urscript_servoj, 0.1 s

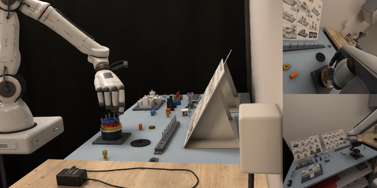R joints -26 3 131 -73 65 101, 506 48 95, 5 -10 -99, 55 -83 11, 3, tips 24 49 155, 25 84 157, 9 62 105, -14 56 92, -30 56 84. Torso joints 506. Base. Camera 948 -1182 424, -26 95 -19, 96 25 -9
servoj([-0.4615, 0.0564, 2.2817, -1.2754, 1.1411, 1.7675])
rq_move(250)
set_thumb([0.024, 0.049, 0.155])
set_index([0.025, 0.084, 0.157])
set_middle([0.009, 0.062, 0.105])
set_ring([-0.014, 0.056, 0.092])
set_little([-0.030, 0.056, 0.084])
set_torso([0.506])
set_base([0.000, 0.000, 0.0000])

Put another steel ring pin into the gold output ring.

servoj([-0.4620, 0.0434, 2.2770, -1.2693, 1.1539, 1.7454])
set_thumb([0.024, 0.049, 0.154])
set_index([0.025, 0.085, 0.156])
set_middle([0.009, 0.062, 0.106])
set_ring([-0.014, 0.057, 0.094])
